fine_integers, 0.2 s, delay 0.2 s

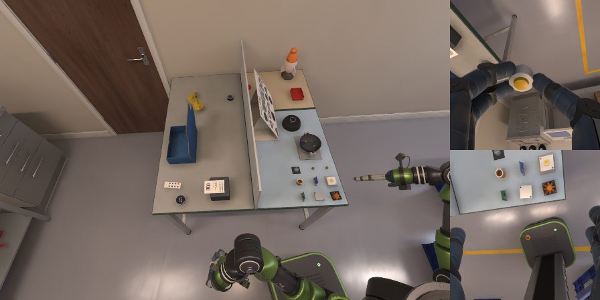R 405 -175 1190, 32 13 -94, -26 -94 -22, 126, tips 0 -75 146, 12 74 147, -12 74 147. L 261 520 1192, 25 28 -93, -74 67 0, 16, tips 0 15 145, 12 -18 145, -12 -18 146. Base. Camera 213 448 2003, 52 -8 -85, -23 -97 -5
40452,-17459,118951,-28995,4302,-4428,12610,0,-7485,14559,1152,7363,14674,-1152,7363,14674,26149,52001,119244,-11259,25400,2237,1614,0,1514,14505,1151,-1789,14550,-1152,-1830,14575,0,0,0

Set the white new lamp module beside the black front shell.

40487,-17624,118899,-28985,4304,-4417,12610,0,-7483,14560,1152,7360,14675,-1151,7360,14675,26201,51819,119314,-11258,25395,2249,166,0,269,14056,1151,-612,14085,-1152,-795,14202,101,-11472,985
